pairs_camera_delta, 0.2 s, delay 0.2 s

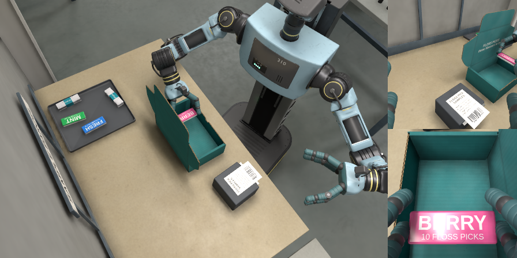R -29 -50 1179, 33 86 38, -84 46 -30, 67, tips 19 -45 132, 19 39 132, -19 51 131, -19 -52 132. L 316 132 880, -97 -2 24, 12 -90 41, 112, tips 19 66 131, 19 -66 131, -19 -66 131, -19 66 131. Base. Camera 1133, 5 -48 -87

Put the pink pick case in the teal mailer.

R: position x=+3 y=+38 z=+48 rotation rx=+4.0 ry=-1.8 rz=+1.2 grip=-1 thumb thumb_x=+0 thumb_y=+0 thumb_z=+0 index index_x=+0 index_y=+0 index_z=+0 middle middle_x=+0 middle_y=-13 middle_z=+1 ring ring_x=+0 ring_y=+13 ring_z=+1 | L: position x=+0 y=+0 z=+0 rotation rx=-0.1 ry=+0.0 rz=+0.0 | base forward=+0 left=+0 turn_left=+0.0
